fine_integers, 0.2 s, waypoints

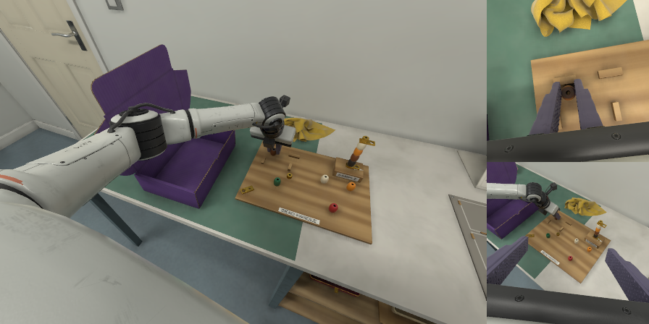R 397 -168 428, 57 52 -64, 61 -78 -9, 128. L 680 182 38, 45 3 -89, 8 -100 0, 22. Base. Head 27 47. Camera 141 36 556, 61 31 -73, 45 -89 0
39666,-16804,42766,-24351,-7781,-10964,12800,68022,18186,3845,-30381,-1178,-7316,2207,0,0,0,4699,8200

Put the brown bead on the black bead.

39724,-16718,42774,-24351,-7782,-10967,12800,67652,18923,6624,-30356,-1323,-7303,16,0,-3,-4,4678,8199
